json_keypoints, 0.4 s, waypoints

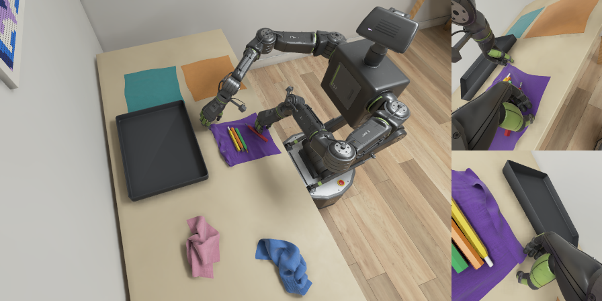R 654 -129 799, -3 -22 -98, 94 34 -11, 40, tips 15 20 124, 21 74 125, 4 74 125, -13 75 121, -27 76 109. L 432 -30 795, -4 1 -100, -89 46 4, 10, tips 15 -34 125, 21 -59 125, 4 -60 125, -13 -60 122, -28 -62 109. Base. Camera 861 637 1835, -17 -49 -85, -95 32 0
{"right": {"points": [658.0, -102.9, 916.1, 626.2, -139.2, 802.3, 681.9, -119.1, 795.9], "thumb": [14.8, 19.7, 124.3], "index": [20.7, 74.1, 125.4], "middle": [3.6, 74.3, 125.1], "ring": [-12.8, 74.6, 121.5], "little": [-27.0, 76.4, 109.3]}, "left": {"points": [437.1, -31.7, 915.1, 418.5, -23.5, 795.9, 445.1, -37.3, 794.6], "thumb": [14.7, -34.5, 124.6], "index": [21.0, -59.3, 125.0], "middle": [3.9, -59.5, 125.2], "ring": [-12.7, -60.2, 121.7], "little": [-28.0, -62.4, 109.2]}, "base": [0.0, 0.0, 0.000]}

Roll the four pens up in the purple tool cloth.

{"right": {"points": [659.4, -103.8, 916.6, 625.2, -141.3, 803.5, 683.7, -120.5, 796.2], "thumb": [14.9, 19.7, 124.3], "index": [21.7, 81.3, 126.4], "ring": [-12.8, 74.7, 121.4], "little": [-27.1, 76.6, 109.3]}, "left": {"points": [437.1, -31.9, 914.5, 418.4, -23.6, 795.3, 444.9, -37.4, 794.0], "thumb": [14.5, -33.9, 123.9], "index": [20.9, -58.7, 125.5], "middle": [3.9, -59.8, 125.4], "ring": [-12.7, -60.9, 121.7]}, "base": [0.1, -0.2, 0.000]}
